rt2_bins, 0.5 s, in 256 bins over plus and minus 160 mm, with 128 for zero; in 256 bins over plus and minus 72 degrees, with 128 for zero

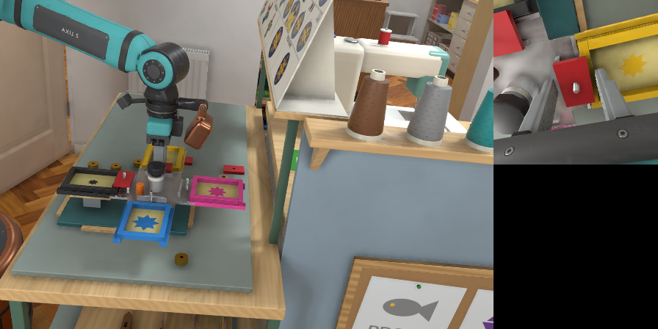R 698 -349 97, 0 0 -100, 18 98 0, 44. Camera 641 -1324 620, 22 86 -46, 97 -19 11

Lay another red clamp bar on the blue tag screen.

0 140 135 177 128 128 116 153
